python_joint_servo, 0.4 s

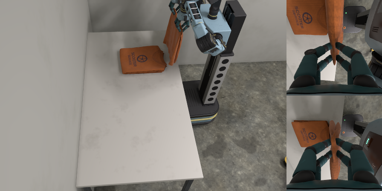R joints 147 36 -94 108 -39 102 76, 299 -93 387, 5 0 -100, -100 0 -5, 2, tips 17 -11 131, 19 8 131, -19 9 131, -19 -9 131. L joints 138 36 -84 108 -44 107 -99, 299 97 386, 5 0 -100, -100 0 -5, 2, tips 20 8 131, 19 -10 131, -19 -10 131, -19 9 132. Torso joints 632. Base. Camera 770 1465 1492, -10 -60 -79, -99 13 3
right.servo_j([2.558, 0.626, -1.638, 1.883, -0.688, 1.781, 1.330])
right.gripper.move(0.002)
right.move_thumb(0.017, -0.011, 0.131)
right.move_index(0.019, 0.008, 0.131)
right.move_middle(-0.019, 0.009, 0.131)
right.move_ring(-0.019, -0.009, 0.131)
left.servo_j([2.401, 0.633, -1.464, 1.889, -0.764, 1.863, -1.726])
left.gripper.move(0.002)
left.move_thumb(0.020, 0.008, 0.131)
left.move_index(0.019, -0.010, 0.131)
left.move_middle(-0.019, -0.010, 0.131)
left.move_ring(-0.019, 0.009, 0.132)
torso.move(0.632)
base.move(0.000, 0.000, 0.000)

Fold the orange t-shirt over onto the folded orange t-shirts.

right.servo_j([2.505, 0.637, -1.668, 1.941, -0.739, 1.718, 1.331])
right.gripper.move(0.000)
right.move_thumb(0.019, 0.017, 0.114)
right.move_index(0.019, -0.032, 0.100)
right.move_middle(-0.019, -0.029, 0.102)
right.move_ring(-0.019, 0.030, 0.101)
left.servo_j([2.336, 0.662, -1.490, 1.951, -0.818, 1.816, -1.740])
left.gripper.move(0.000)
left.move_thumb(0.019, -0.020, 0.113)
left.move_index(0.019, 0.031, 0.100)
left.move_middle(-0.019, 0.029, 0.101)
left.move_ring(-0.019, -0.030, 0.101)
